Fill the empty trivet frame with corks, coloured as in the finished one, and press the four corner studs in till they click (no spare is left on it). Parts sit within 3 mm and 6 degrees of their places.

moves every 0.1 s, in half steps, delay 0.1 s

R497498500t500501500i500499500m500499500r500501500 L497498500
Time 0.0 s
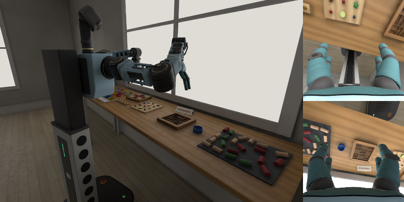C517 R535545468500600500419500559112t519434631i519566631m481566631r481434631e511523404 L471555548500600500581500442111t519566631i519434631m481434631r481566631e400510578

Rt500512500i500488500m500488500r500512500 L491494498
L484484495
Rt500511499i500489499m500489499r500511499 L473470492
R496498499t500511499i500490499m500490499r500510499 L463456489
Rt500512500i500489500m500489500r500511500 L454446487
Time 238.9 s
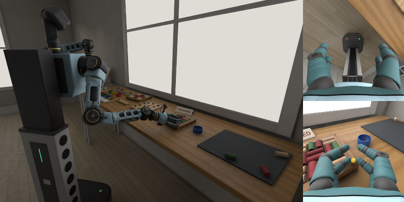C517 R541606483594531515516500401018t519483631i519517631m481514630r481486630e422579438 L383540556500600500598500480111t519566631i519434631m481434631r481566631e308500561

R498494499m500500499
R498490499m500501500r500499500
R498488499m500501501
R498490499m500501501r500498501
Rm500502501r500498501
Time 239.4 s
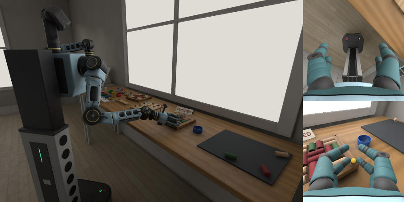C517 R541605483594531515516500401019t519483631i519518631m481516630r481485630e423579438 L383540556500600500598500480111t519566631i519434631m481434631r481566631e308500561

Rm500502501r500498501
hold
Rt500504500i500496500m500497500r500503500
Rm500496500
Rt500504500i500496500r500504500
Rt500504500i500496500m500496500r500504500
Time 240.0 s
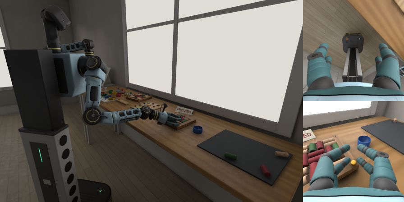C517 R541604483594531515516500401013t519486631i519515631m481514631r481486631e423579438 L383540556500600500598500480111t519566631i519434631m481434631r481566631e308500561

Rt500504500i500496500m500496500
Rt500504500i500496500r500504500
Rt500504500i500496500m500496500r500504500
Rt500504500i500496500m500496500
Rt500504500i500496500r500504500
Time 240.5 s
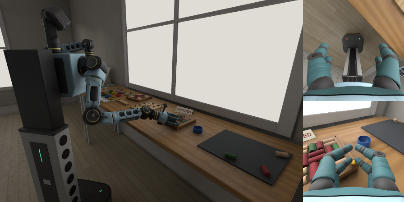C517 R541604483594531515516500401001t519492631i519510631m481509631r481491631e423579438 L383540556500600500598500480111t519566631i519434631m481434631r481566631e308500561

Rt500503500i500496500m500496500r500504500
Ri500496500
R498500499t500504498i500494497m500495498r500504498
R498504499i500494497m500495498r500505498
R498510499t500504498
R498516499e499504504
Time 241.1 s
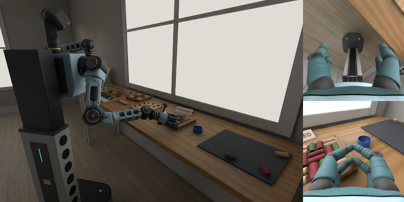C517 R541605483594531515516500401000t519495631i519507631m481506631r481494631e423579438 L383540556500600500598500480111t519566631i519434631m481434631r481566631e308500561

R497520498t500504499
R497522498
R500526497t500503499i500495498
R500526497
Ri500495498
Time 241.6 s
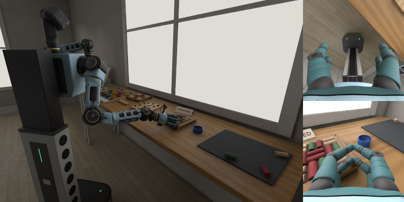C517 R541606483594529516516500401000t519495631i519507631m481507631r481494631e423580439 L382540556500600500598500480111t519566631i519434631m481434631r481566631e308500561

R501520496r500504498
R501510496
R501498496
R500488497t500502498i500496498
R500482497
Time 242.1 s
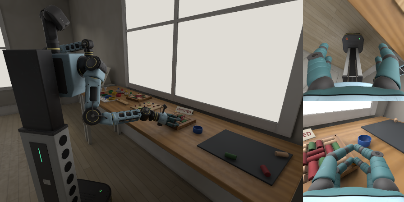C517 R541606483594530515516500401000t519495631i519507631m481506631r481494631e423580439 L382540556500600500598500480111t519566631i519434631m481434631r481566631e308500561

Rr500504498
R497488498m500496498
hold
hold
hold
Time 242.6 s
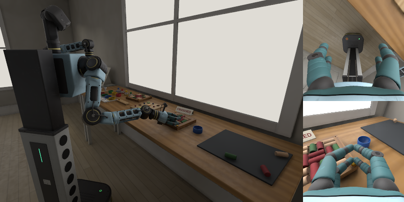C517 R541604483594531515516500401000t519494630i519507631m481506631r481493631e423579437 L383540556500600500598500480111t519566631i519434631m481434631r481566631e308500561

R498484499t500501500i500498499m500498499r500502499
R495468504t500495501i500504500m500504500r500497500e509488482
R481456518500496500500t500488500i500511500m500511500r500490500
R462454539500490500500t500486500i500513500m500513500r500487500
R442464566500482500500t500490500
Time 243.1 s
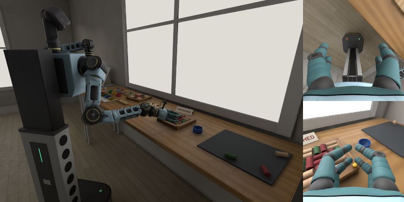C517 R540599485594531516517500401010t519487631i519513631m481512631r481488631e424577435 L383540556500600500598500480111t519566631i519434631m481434631r481566631e308500561

R427474585500478500500i500505500m500505500r500494500e477496497
R418486596500476500500t500499500e475502503
R414492598501474498500e474504508
R413498600501474498500t500501500e474506511
R412498601501472498500i500499500r500501500
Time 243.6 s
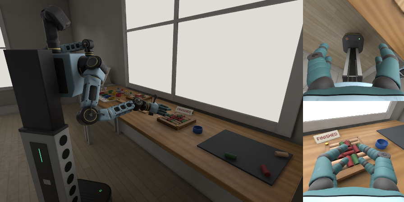C517 R524595504590531531533500405024t519480631i519520631m481519631r481480631e419577434 L383540556500600500598500480111t519566631i519434631m481434631r481566631e308500561

R412498601500474500500
R414498603500472500500
R414498603500474500500e491510521
R414500603500472500500e497510520
R412500601500472500500e499512524
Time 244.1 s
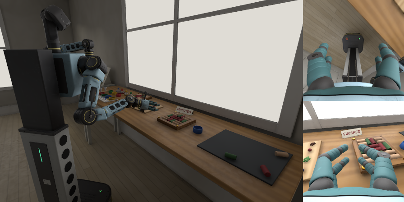C517 R504595529582531549551499414023t519481631i519519631m481519631r481481631e414579440 L383540556500600500598500480111t519566631i519434631m481434631r481566631e308500561

R412500601500472500500e501514528
R413500600502472501500e503516532
R415500601502472501500e505518536
R414500603502472501500e508518542
R414500603500474500500e511518544
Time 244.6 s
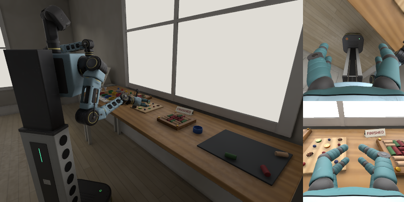C517 R487595549572531562565500424023t519481631i519519631m481519631r481481631e414582445 L383540556500600500598500480111t519566631i519434631m481434631r481566631e308500561

R412498601500474500500
R412500601500472500500
R414500603500472500500
R414500603500472500500e517514561
R414498603500472500500e517514563
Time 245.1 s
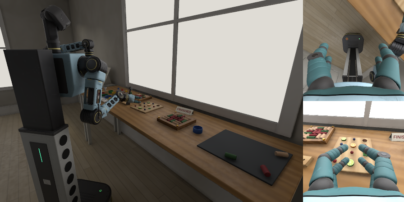C517 R469595571559531574578500438023t519481631i519519631m481519631r481481631e415585456 L383540556500600500598500480111t519566631i519434631m481434631r481566631e308500561

R415498601500472500500e517510566
R415500601500472500500e516508571
R415500601500474500500e514504574
R414500603500474500500e514500577
R414500603500472500500
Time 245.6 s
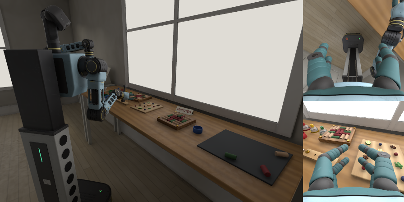C517 R451595594544531584589500454023t519481631i519519631m481519631r481481631e417588470 L383540556500600500598500480111t519566631i519434631m481434631r481566631e308500561

R414498603500472500500
R415498601500472500500
R415498601500472500500
R415502601500472500500
R415508601500472500500e507470593
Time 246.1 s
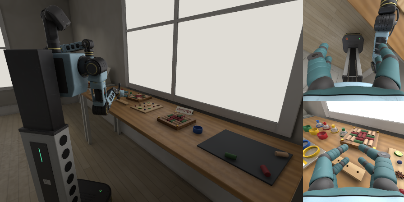C517 R432595617527531591596499472023t519481631i519519631m481519631r481481631e418585488 L383540556500600500598500480111t519566631i519434631m481434631r481566631e308500561

R417518598500474500500e504462594
R428530584500478503500
R443542567499482502500
R463546542499488502500
R480542523500492500500e496476535
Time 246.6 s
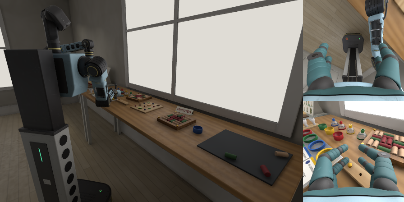C517 R417601636512531594599500487023t519481631i519519631m481519631r481481631e417578506 L383540556500600500598500480111t519566631i519434631m481434631r481566631e308500561

R490528507
hold
R498504499
hold
hold
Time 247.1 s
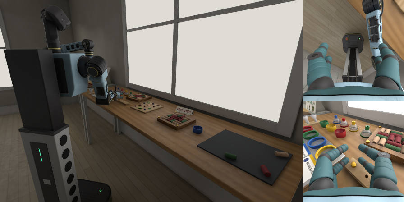C517 R415605638510531595599500490023t519481631i519519631m481519631r481481631e416575510 L383540556500600500598500480111t519566631i519434631m481434631r481566631e308500561

R501508496
R502516491499500502500
R502520491t500503499i500495499m500495499r500505499
R499518494t500503500i500498500m500497500r500502500e502498504
R500514497t500503499i500496499m500496499r500504499e502496507
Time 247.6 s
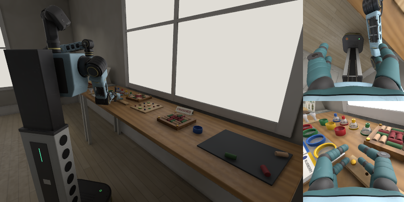C517 R415608637510531595599500490019t519482630i519517631m481518630r481483630e416575510 L383540556500600500598500480111t519566631i519434631m481434631r481566631e308500561

R500510497t500499501i500501501m500501501r500499501e505496506
R500506497t500502499i500496499m500496499r500504499
Rt500505498i500491497m500491497r500509497
Rt500508497i500487495m500487495r500512495
Rt500498501i500503501m500502501r500497501
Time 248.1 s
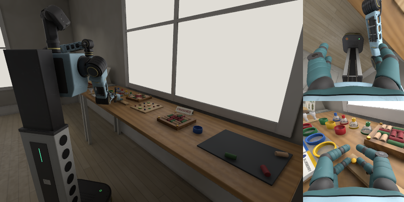C517 R415610637510531595599500490009t519486629i519511629m481515630r481487630e416575511 L383540556500600500598500480111t519566631i519434631m481434631r481566631e308500561

Rr500495502
Rt500496502i500505503m500501501r500498501
Rt500503500i500495499m500495499r500505499
Rt500507498i500489497m500490497r500510497
Rt500507497i500489496m500489496r500511496
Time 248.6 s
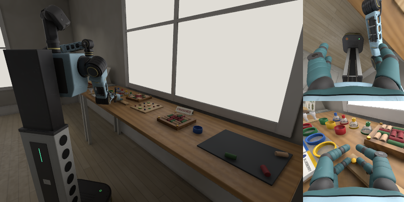C517 R415610637510531595599500490005t519488630i519509629m481515630r481487630e416575511 L383540556500600500598500480111t519566631i519434631m481434631r481566631e308500561

Rt500506498i500491497m500488496r500511496
Rr500511496
Rt500500501i500500501m500492497r500507498
Rt500497501i500504501m500496499r500502499
Rt500496502i500509503m500499501r500499501
Rm500498501
Rr500499502
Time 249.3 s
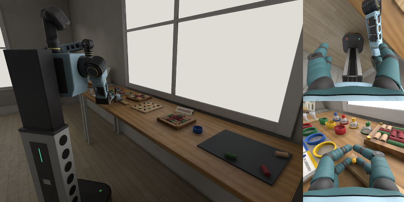C517 R415610637510531595599500490005t519488630i519509630m481515631r481487630e416575511 L383540556500600500598500480111t519566631i519434631m481434631r481566631e308500561

hold
R501500498m500497500
R501490498500500500500r500501500
R501478498r500501500
R501462498m500497499
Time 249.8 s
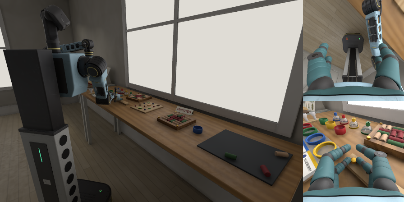C517 R415609637510531595599500490010t519487631i519513631m481514632r481486632e417575510 L383540556500600500598500480111t519566631i519434631m481434631r481566631e308500561

R507448490500502500500
R521438479500504500500m500497499r500502499
R545438461500508500500r500503499
R571450441500512500500m500497499e547532445
R592464427503516500500e548534434
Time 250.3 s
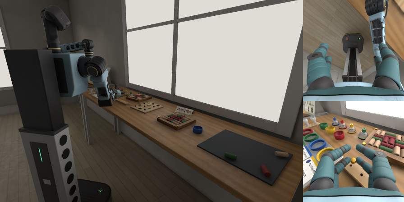C517 R420598633513531594599500486010t519487631i519513631m481514632r481485632e424580504 L383540556500600500598500480111t519566631i519434631m481434631r481566631e308500561

R603480418503520500500r500504498e543530427
R607490416503522500500m500497498e536526427
R607496416500522500500
R607498416500522500500
R607498416501522498500
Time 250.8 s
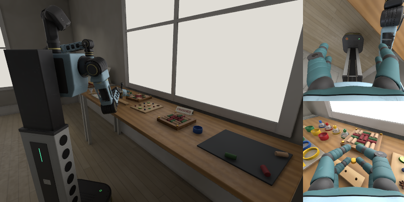C517 R441595616525531592596500473010t519487631i519513631m481514631r481486631e432585487 L383540556500600500598500480111t519566631i519434631m481434631r481566631e308500561

R609500414501522498500m500496499r500504499e528508431
R610500416501522498500e531502433
R610498416500522500500
R610500416500522500500r500505498
R609500414500522500500
